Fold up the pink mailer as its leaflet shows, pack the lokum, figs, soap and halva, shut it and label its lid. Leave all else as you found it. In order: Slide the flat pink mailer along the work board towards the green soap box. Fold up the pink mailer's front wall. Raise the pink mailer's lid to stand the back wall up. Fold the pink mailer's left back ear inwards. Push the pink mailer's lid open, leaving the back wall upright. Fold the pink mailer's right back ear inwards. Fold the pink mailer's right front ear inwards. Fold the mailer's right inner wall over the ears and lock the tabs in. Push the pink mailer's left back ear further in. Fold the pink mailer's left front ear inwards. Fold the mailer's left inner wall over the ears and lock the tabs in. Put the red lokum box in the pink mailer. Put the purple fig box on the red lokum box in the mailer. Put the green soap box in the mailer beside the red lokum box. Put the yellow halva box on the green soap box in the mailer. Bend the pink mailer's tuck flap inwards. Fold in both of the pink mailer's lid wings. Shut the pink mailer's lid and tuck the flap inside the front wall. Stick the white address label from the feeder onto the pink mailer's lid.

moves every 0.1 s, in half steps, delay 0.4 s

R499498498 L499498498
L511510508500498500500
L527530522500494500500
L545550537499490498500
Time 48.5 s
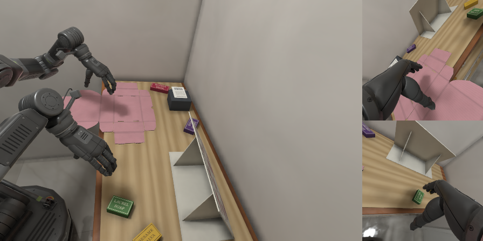C541 R459634341500600500599500483096t515488623i521606624m504606625r487607622l472604602e420594267 L431635439500600500402500517096t515512623i521394624m504394625r487393622l472396602e356639469

L560564547501488497500
L567572553501486497500
L570574553501486497500
L570572553503484496500
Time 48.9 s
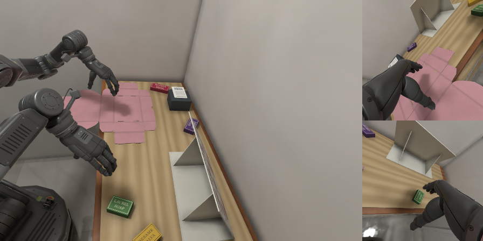C541 R459634341500600500599500483096t515488623i521606624m504606625r487607622l472604602e420594267 L437641443500600499401500514096t515512623i521394624m504394625r487393622l472396602e355640468

L568572554503484496500
L556568545501488497500
L538562529500492496500
L521550514e501506497
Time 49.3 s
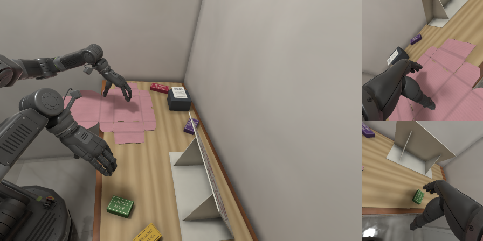C541 R459634341500600500599500483096t515488623i521606624m504606625r487607622l472604602e420594267 L451657454500600500400500503096t515512623i521394624m504394625r487393622l472396602e357640468

L507538505
L500520500
L497508499
hold
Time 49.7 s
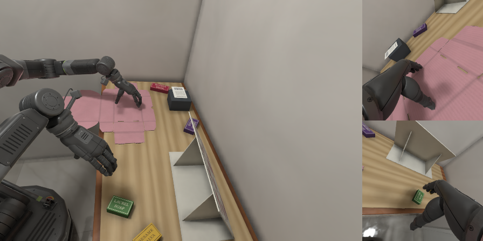C541 R459634341500600500599500483096t515488623i521606624m504606625r487607622l472604602e420594267 L460670461502600499400502497096t515512623i521394624m504394625r487393622l472396602e360640468

hold
L506504477
L513504452
L520504428
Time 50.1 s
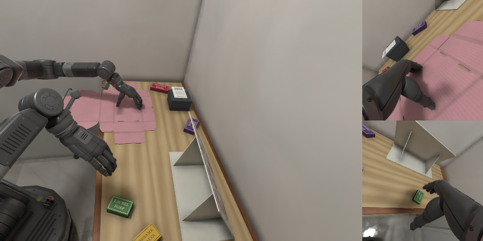C541 R459634341500600500599500483096t515488623i521606624m504606625r487607622l472604602e420594267 L461673461503600500400503497096t515512623i521394624m504394625r487393622l472396602e359641468

L525504416t503498501
L529502410
R499498498 L527504411498502501500t504497501m502500501
L527504411t504497501
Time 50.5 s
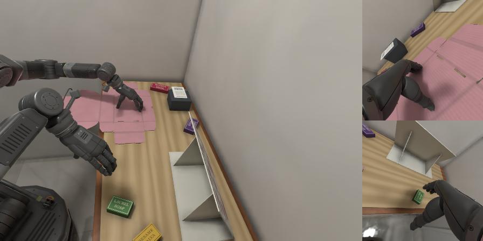C541 R459634341500600500599500483096t515488623i521606624m504606625r487607622l472604602e420594267 L464673452503600500400503497096t512514622i521394624m503393625r487393622l472396602e362640469

L527504411t504497501m503497500
L529506410499502503500m503495500
L529504410
L529504410498502501500m502496500
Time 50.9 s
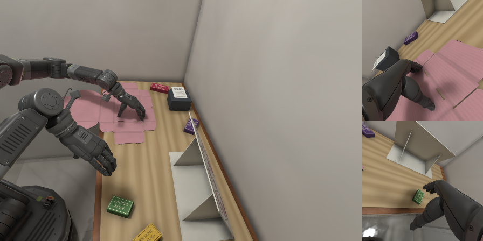C541 R459634341500600500599500483096t515488623i521606624m504606625r487607622l472604602e420594267 L469673436503600501400503498096t514513623i521394624m503397626r487393622l472396602e373636469

L527504411t504498501m502496500
L523504424498502501500
L514504442m502496499
L507504467
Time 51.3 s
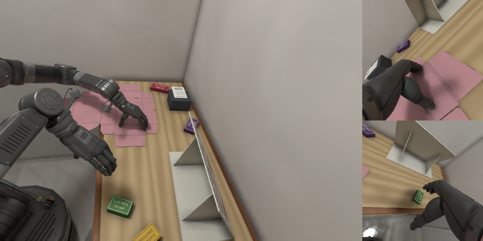C541 R459634341500600500599500483096t515488623i521606624m504606625r487607622l472604602e420594267 L475673419503600501400503498096t515512623i521394624m504395626r487393622l472396602e386643462

L501500486
L497480495
L498458496t504499500
L497444499t501501500m499500500
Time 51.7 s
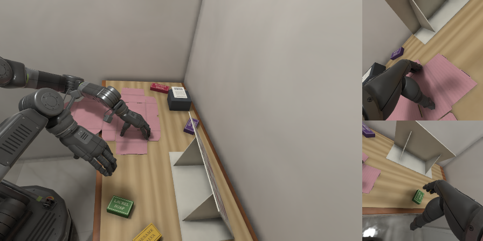C541 R459634341500600500599500483096t515488623i521606624m504606625r487607622l472604602e420594267 L479673408502600501400502499096t515512623i521394624m505394625r487393622l472396602e394649454

L497448499t498502499m498502500
L497468499t497502500
hold
hold
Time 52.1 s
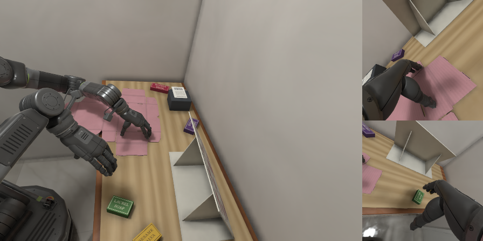C541 R459634341500600500599500483096t515488623i521606624m504606625r487607622l472604602e420594267 L479667407502600500400502499096t518510624i521394624m506391625r487393622l472396602e397647454

hold
hold
hold
L496496497
L496494497
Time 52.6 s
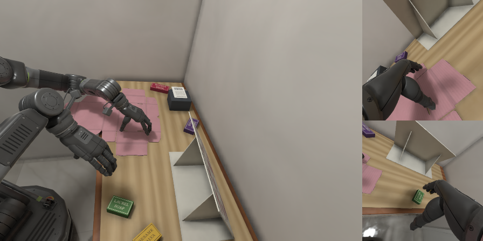C541 R459634341500600500599500483096t515488623i521606624m504606625r487607622l472604602e420594267 L479663407502600500400502499096t515512623i521394624m504393625r487393622l472396602e398646454

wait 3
Lt500501499i500498499
Lt500507497i500492496m500496498r500498499
Lt500515492i500486492m500489494r500491495l500495497
Lt500520487i500479487m500481487r500485491l499491494
Lt499517488i500480485m500481486r500484489l498484486
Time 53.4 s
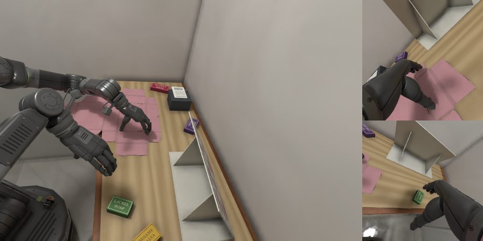C541 R459634341500600500599500483096t515488623i521606624m504606625r487607622l472604602e420594267 L478663407502600500400502499096t515512623i521394624m504393625r487393622l472396602e398646454

Lt499510490i500486489m500488490r500485488l498484484
Li500493492m500494494
Lt500502497i500497496m500498498r500494494
Ll499495495
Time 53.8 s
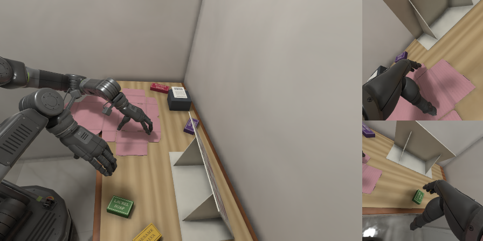C541 R459634341500600500599500483096t515488623i521606624m504606625r487607622l472604602e420594267 L478663407502600500400502499096t516529614i521381618m504379616r487382615l471390599e398646454

L494498514r500499499l499497496
L489500547500498500500l499497497
L481502583500494500500
L475502609500492500500
